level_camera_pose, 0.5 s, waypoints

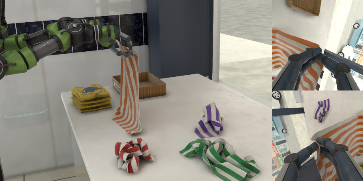R -41 279 1409, 72 65 24, -63 76 -14, 0, tips 0 -5 146, 12 5 148, -12 5 147. L -124 279 1659, 72 65 24, 59 -76 27, 0, tips 0 2 144, 12 1 146, -12 -4 148. Base. Camera 644, -2 30 95, 100 5 0
R490570602572565524437576486000t500500500i500500500m500500500 L469570665572565524559424527000t500500500i500500500m500500500 B500500500

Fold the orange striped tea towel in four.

R501581606564574522428567483000t500526484i500476487m500480489 L481582669564574521568432529000t500479486i500517490m500522488
